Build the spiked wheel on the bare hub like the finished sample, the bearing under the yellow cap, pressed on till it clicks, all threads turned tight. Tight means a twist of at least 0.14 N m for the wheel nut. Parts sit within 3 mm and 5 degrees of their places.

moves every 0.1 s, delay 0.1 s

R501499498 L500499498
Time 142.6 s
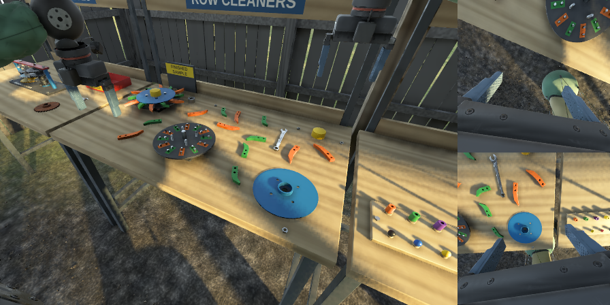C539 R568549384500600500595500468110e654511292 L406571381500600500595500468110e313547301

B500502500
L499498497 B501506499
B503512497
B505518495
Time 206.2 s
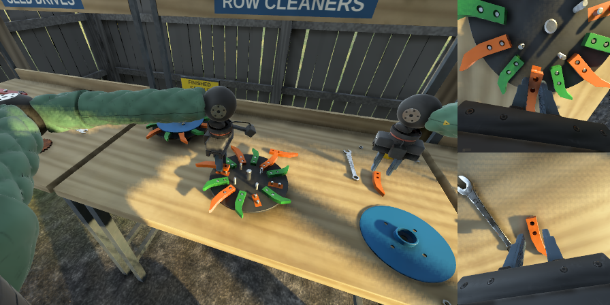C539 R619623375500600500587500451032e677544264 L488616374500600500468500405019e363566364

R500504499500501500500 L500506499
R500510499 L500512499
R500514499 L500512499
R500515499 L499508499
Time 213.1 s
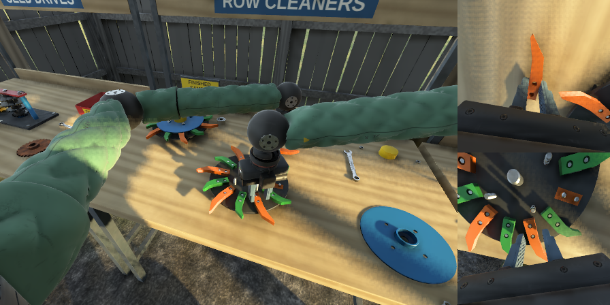C540 R516616343500600500598500518032e636536316 L541625407501600500462500408019e417571384

R551489486500508500500e543500458 L495472465e495492499
R554495486500508500500e544505454 L491487453500498500500e491500498
R554498486500508500500e542508452 L489495448e490503499
R553499486500508500500e540508449 L489499446499498500500e493505498
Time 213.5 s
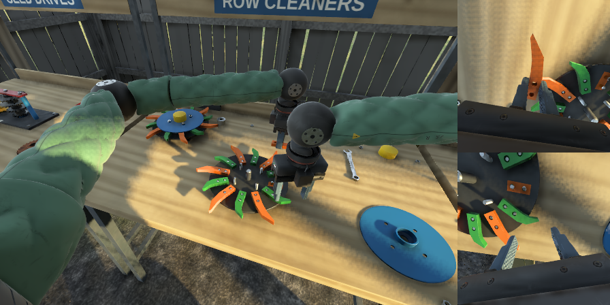C539 R534611339500600500600500508062e654533299 L539613397500600501463501407019e413565384

R553499487500508499500e537507448 L489499446e495506498
R553499486500508499500e533509447 L489500447499498500500e496506498
R554499486500509499500e531511445 L489501448
R554498486500509500500e528510442 L491504457499498500500
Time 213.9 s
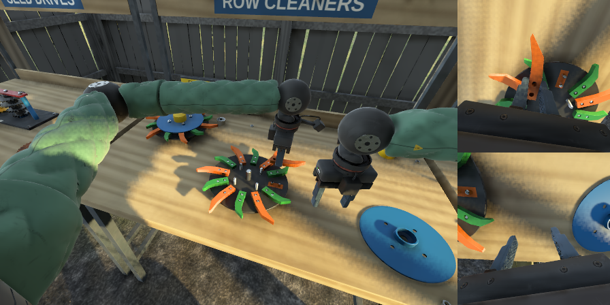C539 R560611332500600500600500495062e670536275 L534613372500600501466501406019e408565383

R553498486500508500500e523509443 L494509472
R553500486499508499500 L497510486
R551503487499508499500 L498505495
R550507488500508499500
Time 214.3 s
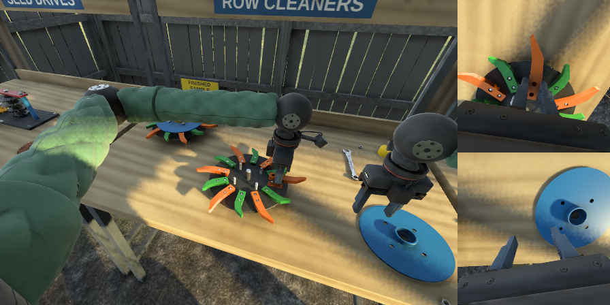C539 R584611327500600500598500482062e681540249 L531616360500600500468500405019e408568384

R547513487500508500500e510515453
R538517489500507500500e506514465
R523519493500505499500e503510483
R510514498500503499500
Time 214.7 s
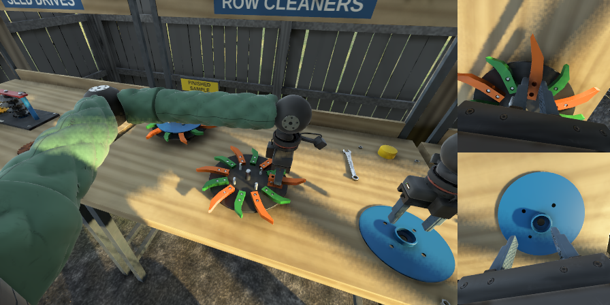C539 R602616322499600500596501472062e686546227 L531616359500600500468500405019e407568384

hold
R499499500
hold
hold
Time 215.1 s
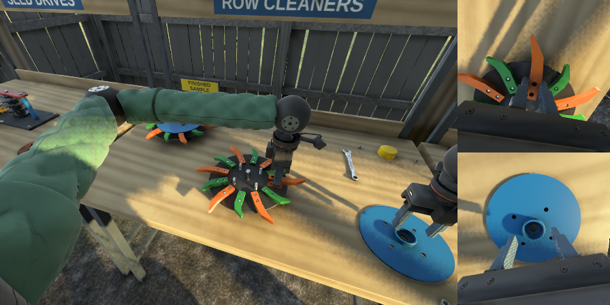C539 R607621321500600500595500468062e686548225 L531617359500600500468500405019e407568383

hold
hold
R497499500 L498499500
hold
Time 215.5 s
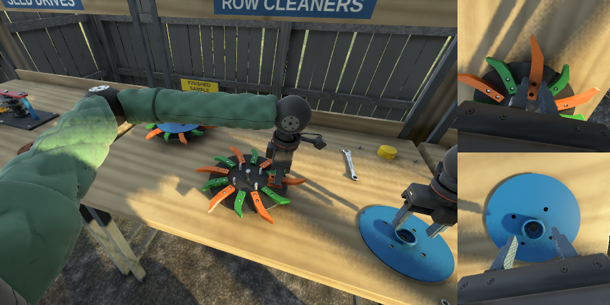C539 R607621321500600500595500468062e686548225 L531617359500600500468500405019e407568384

hold
hold
R499505499 L499503499
R499511499 L500507499501499500500
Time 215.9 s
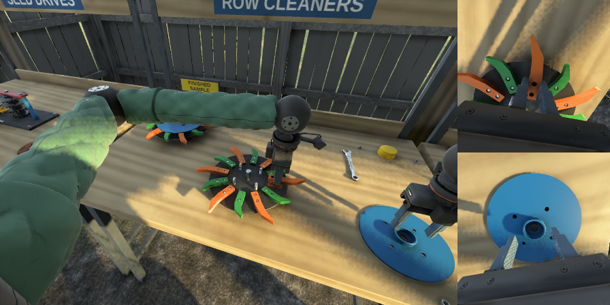C539 R606621321500600500595500468062e686548226 L531617360500600500468500405019e407568384

R499515499 L500509500
R499516499 L499509500
R499512499 L499507499
R498506499 L499504499
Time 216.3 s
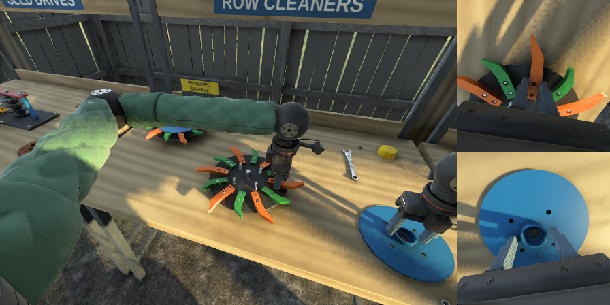C539 R606628321500600500595500468062e686550227 L531621360500600501469501405019e407570383

hold
R499500499
hold
hold
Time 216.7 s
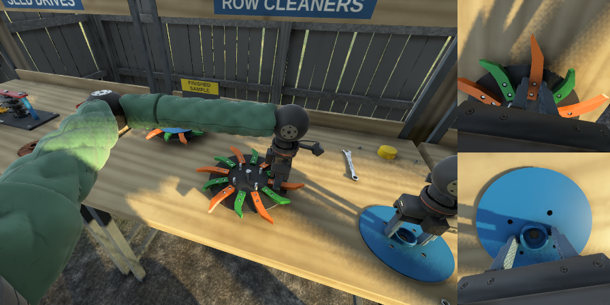C539 R606630321500600500595500468062e686551227 L531622360500600501469501405019e407571383

R499498500500500500460 L499499499500500500513
R499496500500500500460 L498498499
R498488500500500500460 L498491499500499500500
R496478500501500500460 L496483500500498500496
R485466506501500499490e498486516 L487476502500493500500
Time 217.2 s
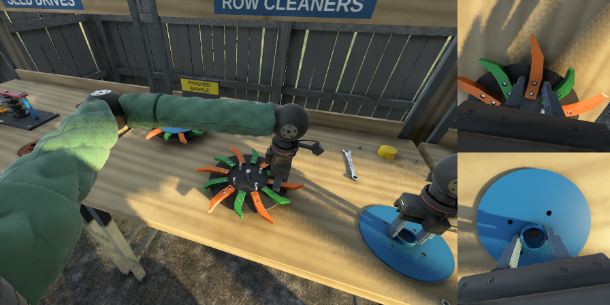C539 R606629321500600499595500468048e686551227 L531622359500600500469500405032e407571383

R472456511500500499490e493479535 L475472504500487500500
R460459518500500500490e489478549 L463475506500483500500
R454469521500500500500e486482556 L457483507500482500500
R452478522e483484559 L456489508500483500500
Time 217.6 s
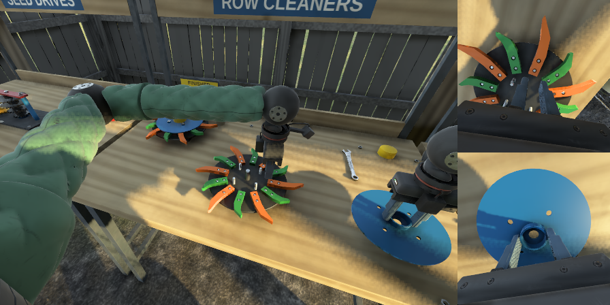C539 R596614326500600500595500468048e684543238 L521610361500600501486501401021e396565381

R451483522e480486560 L456493508500483500500
R450487522e476487561 L456496508500483500500
R449489522e472490562 L455497507500482500500
R448492523e469491561 L454498508500482500500
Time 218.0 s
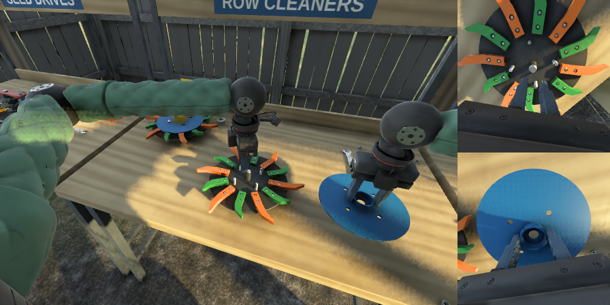C539 R575608336500600500595500468048e676537262 L503608365500600501512501401021e377563373

R447494523e467492559 L453498508500483500500
R448496523e464496557 L453499508500483500500
R449496523e462497554 L454499508500482500500
R450496522e461497550 L457499507500483500500
